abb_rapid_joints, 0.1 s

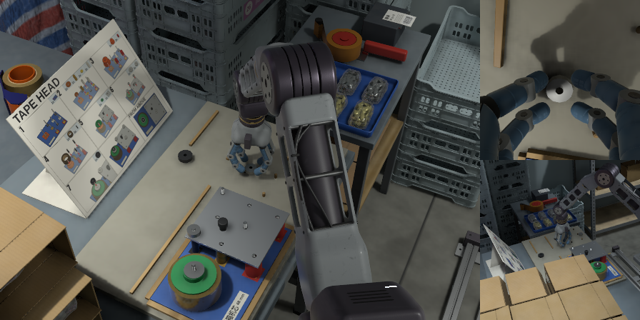R joints 50 44 92 0 43 115, 704 -468 48, 1 -1 -100, -97 -26 -1, 22, tips 18 -19 147, 18 19 147, -18 19 146, -18 -19 147. Torso joints 334. Base. Camera 232 489 1169, 32 -61 -72, -89 -46 0
MoveAbsJ [49.7,43.8,92.5,0.2,43.1,115.2], vmax, fine, tool0;
g_MoveTo 21.7;
Set_thumb [18.3,-18.6,146.9];
Set_index [18.4,19.0,147.0];
Set_middle [-18.4,18.9,146.5];
Set_ring [-18.4,-18.9,146.8];
Set_torso [334.4];
Set_base [0.0,0.0,0.0];

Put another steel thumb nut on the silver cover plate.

MoveAbsJ [49.7,44.3,92.5,0.2,42.6,115.2], vmax, fine, tool0;
g_MoveTo 21.3;
Set_thumb [18.3,-18.8,147.0];
Set_index [18.4,18.9,147.1];
Set_middle [-18.4,19.2,146.8];
Set_ring [-18.4,-19.7,146.8];
Set_base [0.0,0.1,0.0];
